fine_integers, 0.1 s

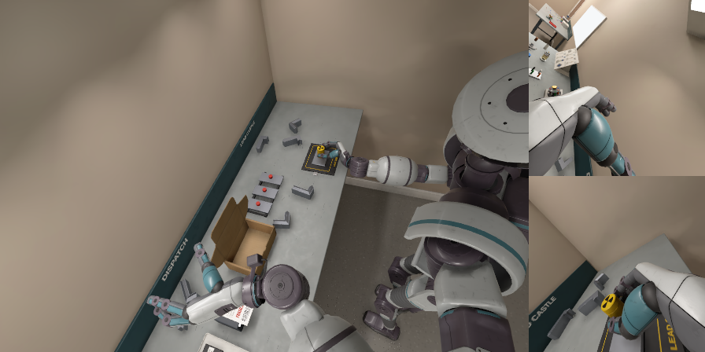R 646 -326 60, 91 24 -34, 25 -97 -2, 32, tips 20 31 153, 33 83 155, 8 84 154. L 498 610 620, 99 -5 -15, -3 -99 10, 119, tips 21 14 152, 30 -130 154, 6 -130 154. Base. Camera 135 607 1204, 47 -43 -77, -80 -58 -17
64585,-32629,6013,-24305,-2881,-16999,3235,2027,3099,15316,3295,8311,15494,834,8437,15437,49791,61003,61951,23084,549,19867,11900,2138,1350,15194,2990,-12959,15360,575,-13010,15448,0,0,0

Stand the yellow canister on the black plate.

64707,-32551,5438,-24280,-2886,-17016,1747,2476,6369,14236,3119,6606,14997,805,6812,14842,49675,61027,62010,23069,542,19882,11900,2134,1348,15195,2989,-12955,15362,574,-13005,15450,11,3,4
